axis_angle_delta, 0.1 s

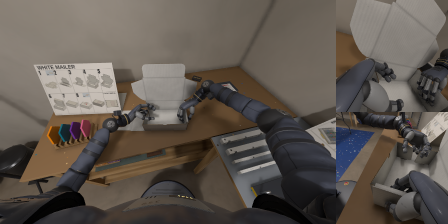R 490 -98 41, -49 2 -87, -2 100 4, 9, tips 16 37 123, 21 60 125, 4 61 124, -12 62 121, -28 62 109. L 514 92 75, 3 -94 -35, -99 1 -10, 46, tips 16 -16 125, 24 -77 125, 7 -78 125, -10 -41 65, -21 -39 59. Base. Head 1 52. Camera 125 1 586, 62 1 -79, 1 -100 0

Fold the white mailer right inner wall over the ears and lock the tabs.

right position: 0.1 0.1 -0.2; rotation: 0.34 0.54 -0.77 1.0; gripper: 1.1; thumb: 0.0 -0.1 0.0; index: 0.0 0.2 0.0; middle: 0.0 0.2 0.0; ring: 0.0 0.2 0.0; little: 0.0 0.2 0.0
left position: 0.0 0.0 -0.4; rotation: -0.53 0.84 -0.10 0.6; gripper: 4.7; thumb: -0.1 0.0 0.0; index: 0.0 0.0 0.0; middle: -0.1 0.1 0.0; ring: 0.0 0.0 0.0; little: 0.0 0.0 0.0
base: 0.0 0.0 0.0
